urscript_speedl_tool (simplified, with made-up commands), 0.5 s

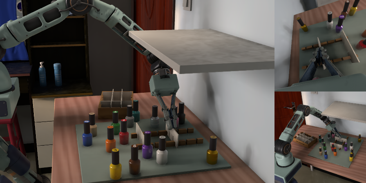R 122 469 1116, 15 74 -65, -98 0 -22, 2. Base. Camera 536, 0 30 95, 100 0 0

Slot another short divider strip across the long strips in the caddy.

speedl(in_tool([0.033, -0.006, -0.066, 0.04, 0.00, -0.06]), a=5)
rq_move(255)
set_base([0.000, 0.000, 0.000])
